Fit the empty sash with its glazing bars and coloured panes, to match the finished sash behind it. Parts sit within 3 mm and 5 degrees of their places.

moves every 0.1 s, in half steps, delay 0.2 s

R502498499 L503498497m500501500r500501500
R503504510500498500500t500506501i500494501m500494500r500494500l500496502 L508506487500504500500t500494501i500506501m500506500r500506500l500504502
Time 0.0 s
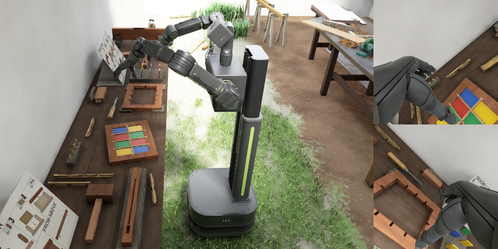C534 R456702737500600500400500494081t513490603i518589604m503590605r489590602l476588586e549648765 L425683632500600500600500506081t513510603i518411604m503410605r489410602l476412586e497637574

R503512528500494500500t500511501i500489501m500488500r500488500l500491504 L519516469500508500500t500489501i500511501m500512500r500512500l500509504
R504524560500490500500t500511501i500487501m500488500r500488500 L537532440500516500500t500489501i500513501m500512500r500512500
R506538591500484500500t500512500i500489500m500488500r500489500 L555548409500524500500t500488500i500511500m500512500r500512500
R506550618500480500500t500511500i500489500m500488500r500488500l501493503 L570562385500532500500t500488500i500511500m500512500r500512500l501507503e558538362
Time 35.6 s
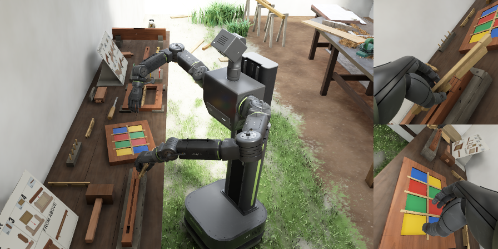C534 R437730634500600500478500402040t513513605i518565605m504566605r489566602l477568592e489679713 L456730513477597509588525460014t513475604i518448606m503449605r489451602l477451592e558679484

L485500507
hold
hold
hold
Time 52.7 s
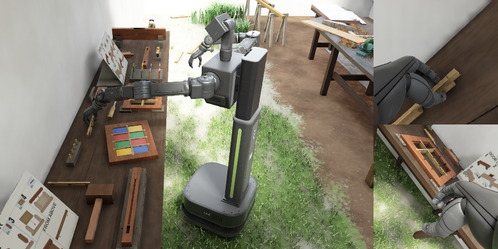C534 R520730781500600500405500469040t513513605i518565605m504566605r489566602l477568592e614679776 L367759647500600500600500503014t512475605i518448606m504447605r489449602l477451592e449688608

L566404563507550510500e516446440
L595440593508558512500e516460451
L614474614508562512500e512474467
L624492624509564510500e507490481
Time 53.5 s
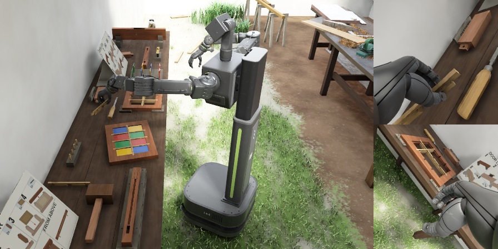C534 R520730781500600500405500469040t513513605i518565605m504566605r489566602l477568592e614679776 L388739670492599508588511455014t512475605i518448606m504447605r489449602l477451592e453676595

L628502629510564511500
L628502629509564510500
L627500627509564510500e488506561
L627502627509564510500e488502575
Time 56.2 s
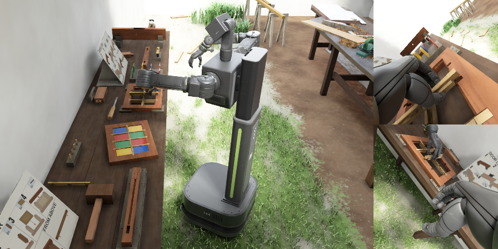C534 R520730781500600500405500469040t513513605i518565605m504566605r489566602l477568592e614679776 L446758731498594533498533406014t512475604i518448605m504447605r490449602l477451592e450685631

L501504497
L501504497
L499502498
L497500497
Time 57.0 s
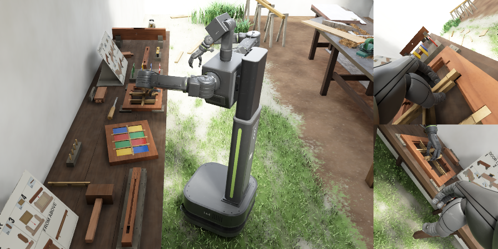C534 R520730781500600500405500469040t513513605i518565605m504566605r489566602l477568592e614679776 L445759731498594533498533406014t512475604i518448605m504448605r490449602l477451592e451686632

L505504496481500500500
L504502501472500498500e539410597
L503500503466500500500e551408606
L503498503464500499500e549430594
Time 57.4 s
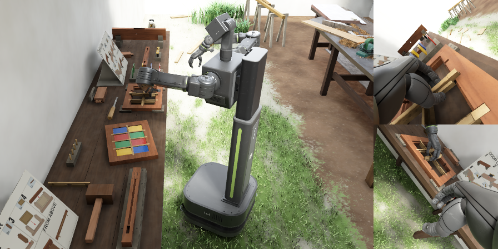C534 R520730781500600500405500469040t513513605i518565605m504566605r489566602l477568592e614679776 L445760730499596529498529404014t512475604i518448605m504447605r490449602l477451592e451682635

L501498504466500500500e538460567
L501500502468500500500e527482546
L498500501475498502500e516496531
L497500499t501491498i500505499r500502499
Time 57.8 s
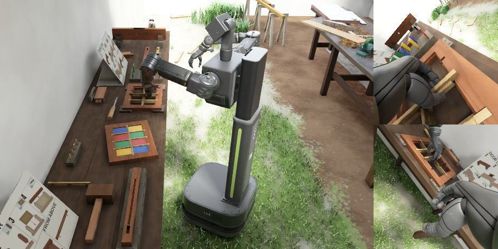C534 R520730781500600500405500469040t513513605i518565605m504566605r489566602l477568592e614679776 L446760731500599512498512401014t511475604i518448605m504448604r490449602l477451592e458670649

L497500499492498502500
hold
hold
hold
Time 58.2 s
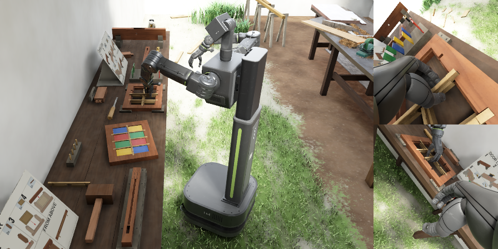C534 R520730781500600500405500469040t513513605i518565605m504566605r489566602l477568592e614679776 L445761731499600502498502400014t511475604i518448605m504448604r490449602l477451592e460669652

hold
L501500497498500501500
L502504499
L501506497496500501500
L501506496
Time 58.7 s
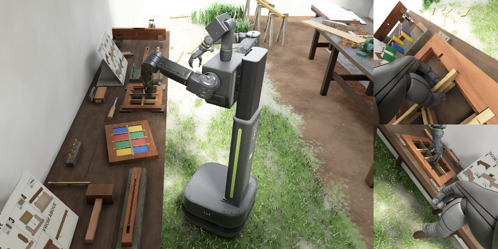C534 R520730781500600500405500469040t513513605i518565605m504566605r489566602l477568592e614679776 L445761731499600501498501400014t512475604i518448606m504448604r490449602l477451592e460669653

L501504496
L501504497500500500500
L501506497t502491498r500502499
L499508498
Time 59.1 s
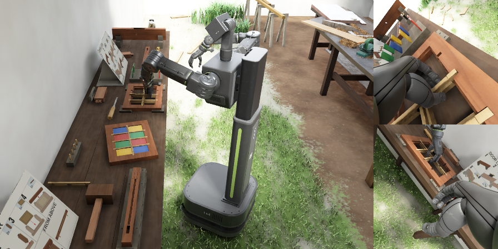C534 R520730781500600500405500469040t513513605i518565605m504566605r489566602l477568592e614679776 L445762730498600499498499400014t512475604i518448606m504448604r490449602l477451592e461669654

L499508498
hold
L501502497
hold
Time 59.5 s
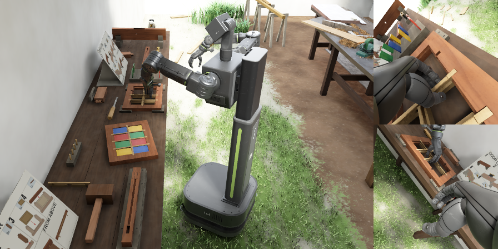C534 R520730781500600500405500469040t513513605i518565605m504566605r489566602l477568592e614679776 L445763731499600499498499400014t512475604i518448606m504448604r490449602l477451592e461670654

hold
Lt501494499i500503499r500501500
Lt500499500i500501500r500501500
Lt500501500i500499500m500499500r500499500l500499500
Lt500501500i500498500m500498500r500498500l500498500
Lt500502500i500498500m500497500r500497500l500497500
Lt500502500i500497500m500497500r500497500l500497500
Lt500505500i500493500m500494501r500493500l500493500
Lm500496501l500492500
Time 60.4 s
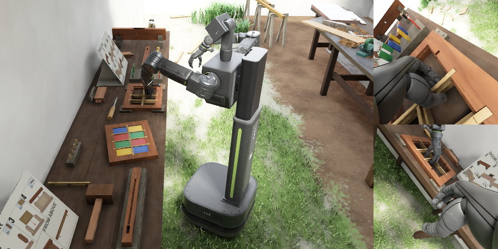C534 R520730781500600500405500469040t513513605i518565605m504566605r489566602l477568592e614679776 L445764730499600499498499400019t512477605i518446606m504445604r490446602l476449592e461671654

Li499496500m500497501l500492500
Lr500498500l500494500
Lm500499500
hold
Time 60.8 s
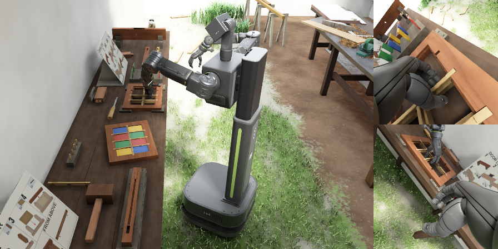C534 R520730781500600500405500469040t513513605i518565605m504566605r489566602l477568592e614679776 L445764730499600499498499400028t512481605i518440606m504441605r490440602l476440592e461671654

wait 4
R507498517500504500500t500504500i500496500m500496500r500496500l500498500 L501480497t501503500i500498500m500497500r500497500l501497500
R515498541500508500500t500505500i499498500m500499500l500496500 L501458497t501505500i500495500m500495500r500495500l501494500
R527498577500516500500t501510499i499496500m500498500 L501432497m500495500r500495500e506454487
R539498607500522500500t500501500i499500500 L501410497500498500500e509442482
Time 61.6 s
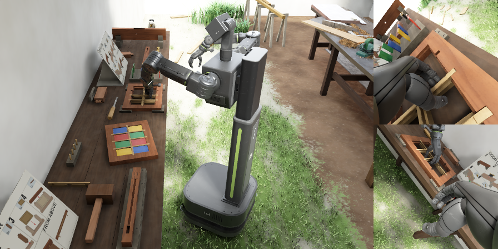C534 R520730781500600500405500470039t513514605i518565605m504565605r489565602l477567592e614679776 L445763730499600499498499400030t512482605i517439606m503440605r490439602l477437592e461670654

R547498632500526500500t500504500i500497500m500497500 L501384496500496500500e515424474
R551498645502528499500t499497500i500499500m500498500 L500362487500494500500
R553498651502530499500 L498360454500492500500
R553498653503530501500 L496378415499490498500
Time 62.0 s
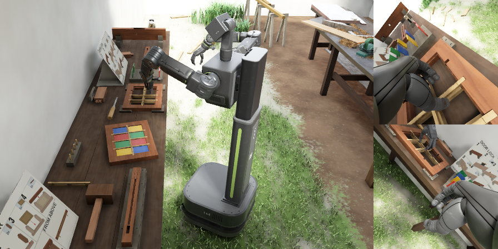C534 R525730796500600499402500479030t513520604i517562605m504563605r489562602l477564592e615678775 L445751730498600499499499400039t513486605i517435606m503435605r489434602l477432592e462662651

R553496653503530501500 L493418374499488498500e504422381
R553496651502530499500 L488454346501488497500e486454351
R551496645502530499500 L488480332501488497500e477486329
R547498634502528499500 L488492325501488497500e477510312
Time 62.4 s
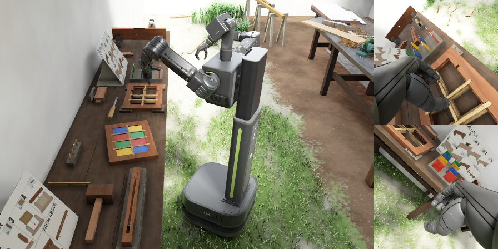C534 R533730820499600499400499495031t512518604i517561605m504562605r489562602l477564592e613680776 L445732721498600499504500400039t513486605i517435606m503435605r489434602l477432592e465645640

R538500605502522499500 L490498325499488498500e486532305
R528500575502516499500 L490500325499488498500e498554297
R516500543 L489500323497488499500e514574294
L489500323497488499500e531596290
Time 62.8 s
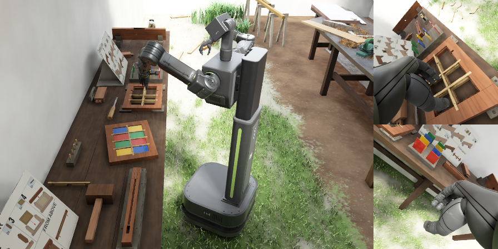C534 R540730841499600499400499509031t512517604i517561605m504562605r489562602l477564592e605686781 L442729695499600500511501401039t513486605i517435606m503435605r489434602l477432592e462644612

R502498506 L489500323497488499500e550622297
R502498499502502499500 L489502323499488498500e570652307
L490502325499488498500e590670328
L487504323499488498500e605670357
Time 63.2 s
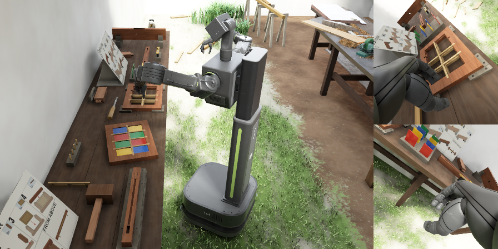C534 R542730847499600499401500513031t512517604i517561605m504562605r489562602l477564592e601689782 L440729668499600500517500402039t513486605i517435606m503435605r489434602l477432592e466657579

L489504327497488499500e610652391
L489502335497488499500e607620420
L493502366497490499500e585582450
L495504399
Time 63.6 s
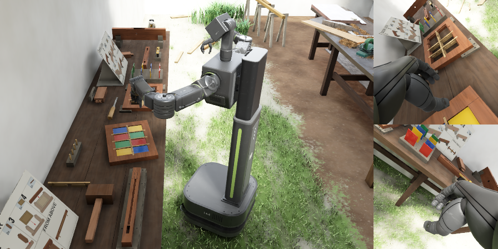C534 R543730847500600500401500514031t512517604i517561605m504562605r489562602l477564592e602689782 L438728642500600501524501403039t513486605i517435606m503435605r489434602l477432592e481683555

L497502438
L500502468
hold
hold
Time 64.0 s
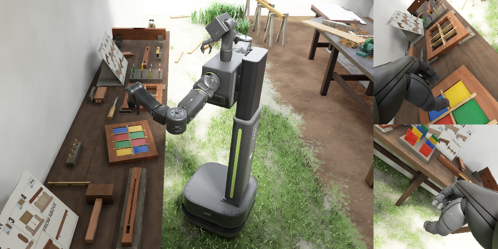C534 R543730847500600500401500514031t512517604i517561605m504562605r489562602l477564592e602689782 L437729624500600501528501404039t513486605i517435606m503435605r489434602l477432592e492694548

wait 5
L499500498
hold
hold
hold
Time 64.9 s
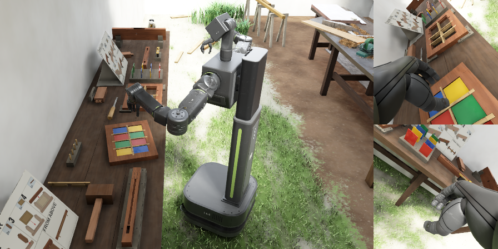C534 R542730847500600500401500514031t512517604i517561605m504562605r489562602l477564592e602689782 L437729623500600500528500404039t513486605i517435606m503435605r489434602l477432592e493694548

hold
B499502506
B498505515
B496509527
B494512538
B492516549
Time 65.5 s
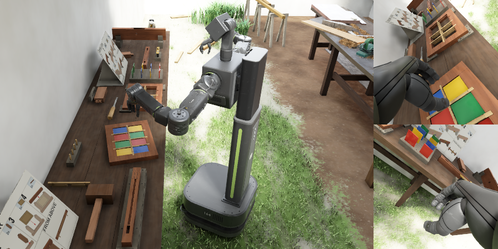C534 R539730846500600499401500512031t512517604i517561605m504562605r489562602l477564592e599689782 L438729620500600500530500405039t513486605i517435606m503435605r489434602l477432592e495694545

B491518558
B490521566
B489523573
B487525578
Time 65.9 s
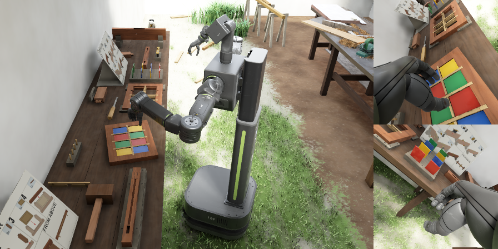C534 R514730834500600500400500499031t512517604i517561605m504562605r489562602l477564592e583689778 L443729597500600500542500409039t513486605i517435606m503435605r489434602l477432592e510694530

B487525581
B486526584
B486526585
B486526583
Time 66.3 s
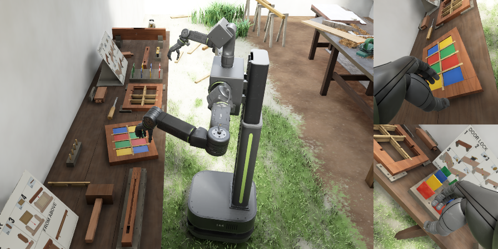C534 R477730807500600500403500478031t512517604i517561605m504562605r489562602l477564592e556689768 L459729560500600500560500420039t513486605i517435606m503435605r489434602l477432592e538694510

B487525580
B488524576
B489522570
B490520562
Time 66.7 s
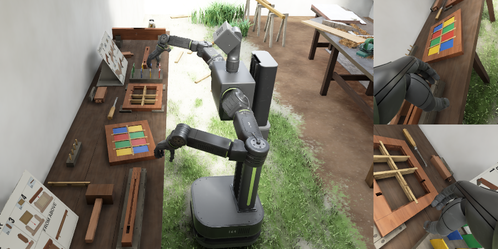C534 R444730770500600500411500455031t512517604i517561605m504562605r489562602l477564592e530689750 L485729526500600500578500437039t513486605i517435606m503435605r489434602l477432592e573694496

B492517554
B493514544
B495511533
B497507522
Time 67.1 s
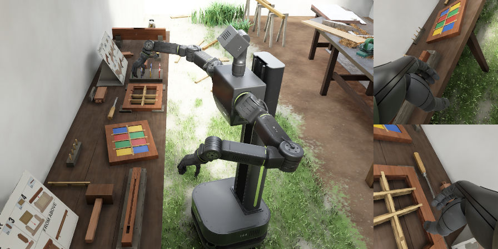C534 R425730736500600500420500440031t512517604i517561605m504562605r489562602l477564592e513689733 L510729503500600501588500452039t513486605i517435606m503435605r489434602l477432592e602694490

B499503511
B501501507
B504502512
B508504524
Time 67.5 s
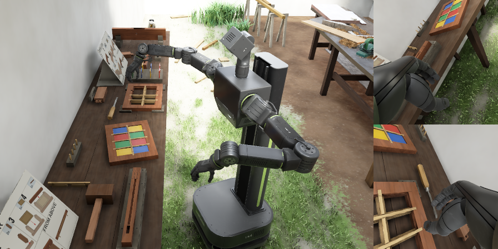C534 R420730723500600500425500434031t512517604i517561605m504562605r489562602l477564592e507689725 L521729496500600501591500459039t513486605i517435606m503435605r489434602l477432592e614694490

B512505536
B515507546
B518509555
B521510563
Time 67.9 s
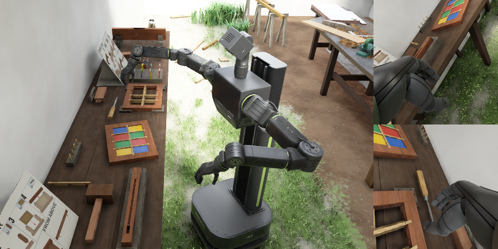C534 R411730711500600499429499430031t512517604i517561605m504562605r489562602l477564592e499689718 L526729491500600500593500464039t513486605i517435606m503435605r489434602l477432592e619694490

B523511571
B525512577
B526513581
B527513583
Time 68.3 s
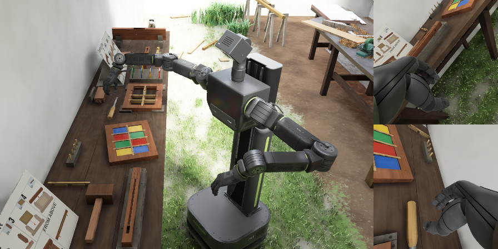C534 R391730673500600499442500418031t512517604i517561605m504562605r489562602l477564592e476689696 L542729477500600500598500481039t513486605i517435606m503435605r489434602l477432592e634694492

B527514584
B527514584
B526513582
B525512578
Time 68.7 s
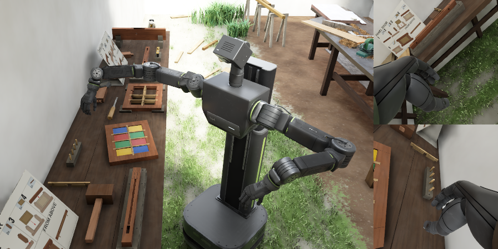C534 R375730618500600500463500407031t512517604i517561605m504562605r489562602l477564592e452689660 L567729462500600500600500504039t513486605i517435606m503435605r489434602l477432592e654694498

B523511572
B521510565
B518509558
B516508549
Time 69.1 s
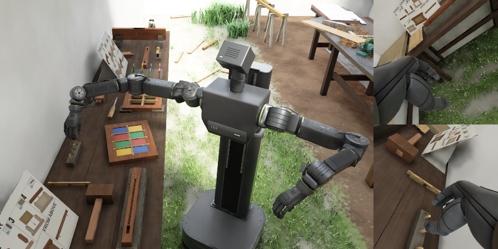C534 R372730563500600500484500401031t512517604i517561605m504562605r489562602l477564592e438689621 L595729454500600500596500526039t513486605i517435606m503435605r489434602l477432592e671694509

B513506538
B509504527
B505502516
hold
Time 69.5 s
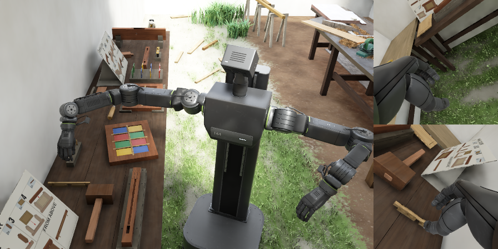C534 R377730528500600500499500400031t512517604i517561605m504562605r489562602l477564592e434689595 L613729452500600500592500540039t513486605i517435606m503435605r489434602l477432592e680694518

hold
hold
hold
hold
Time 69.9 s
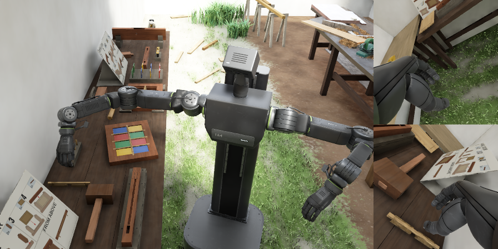C534 R378730522500600500502500400031t512517604i517561605m504562605r489562602l477564592e434689590 L616729452500600500590500543039t513486605i517435606m503435605r489434602l477432592e682694520

hold
hold
R505520503
R508544504
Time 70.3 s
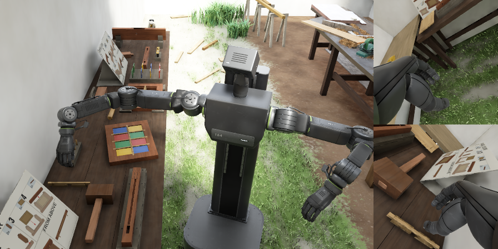C534 R378730522500600500502500400031t512517604i517561605m504562605r489562602l477564592e433689590 L616729452500600500590500543039t513486605i517435606m503435605r489434602l477432592e682694519

R514578504
R516600505
R516600505
R513582506501500502500
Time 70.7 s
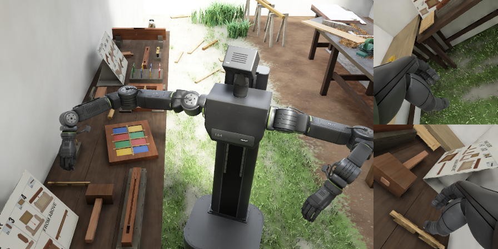C534 R379737522500600500502500400031t512517604i517561605m504562605r489562602l477564592e434689591 L616729452500600500590500543039t513486605i517435606m503435605r489434602l477432592e682694519

R509552503
hold
hold
hold
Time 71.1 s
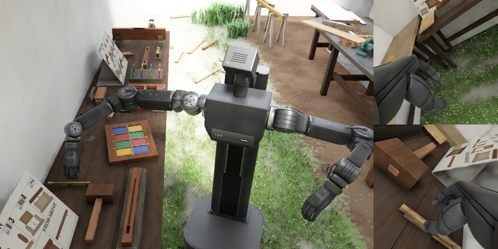C534 R381750523500600500502500400031t512517604i517561605m504562605r489562602l477564592e434690592 L616729452500600500590500543039t513486605i517435606m503435605r489434602l477432592e682694519

hold
R501520502r500499500l500499500
R501540502m500499500
R501556502
R501560502
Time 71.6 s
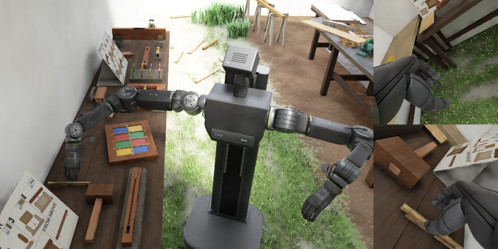C534 R381751522500600500502500400031t512517604i517561605m504562605r489562602l477564592e434691592 L616729452500600500590500543039t513486605i517435606m503435605r489434602l477432592e682694519

R501556502
R501548504
R501532502
R503518501
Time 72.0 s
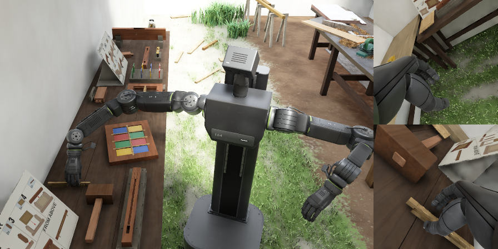C534 R381760523500600500502500400031t512517604i517561605m504561605r489561602l477563592e434694589 L616729452500600500590500543039t513486605i517435606m503435605r489434602l477432592e682694519

hold
Rt500502500i500498500m500497500r500497500l500499500
Rt500504500i500495500m500495500r500494500l500497500
R501498502t500504500
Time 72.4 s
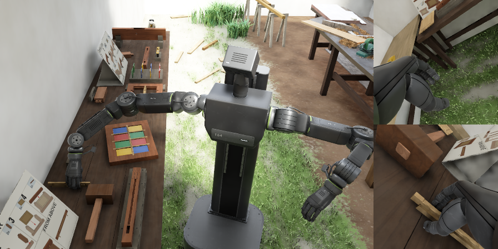C534 R381764523500600500502500400031t512517604i517561605m504561605r489561602l477563592e434696588 L616729452500600500590500543039t513486605i517435606m503435605r489434602l477432592e682694519

Rt500504500i500495500m500495500r500494500l500496500
Rt500504500i500495500m500495500r500494500l500495500
Ri500495500m500495500r500494500
Rt500504500i500495500m500495500r500494500l500494500
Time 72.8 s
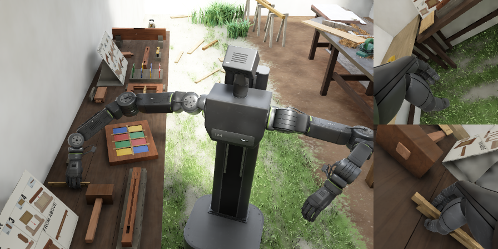C534 R381764523500600500502500400022t512521604i517556605m504556605r489555602l477560592e434696588 L616729452500600500590500543039t513486605i517435606m503435605r489434602l477432592e682694519

Rt500499500i500495500m500495500r500499499l500494499
Ri500495500m500497500l500494499
Rt500505499i500498499m500500499r500498499l500494500
Rt501512498i500498499m500500499r500499500
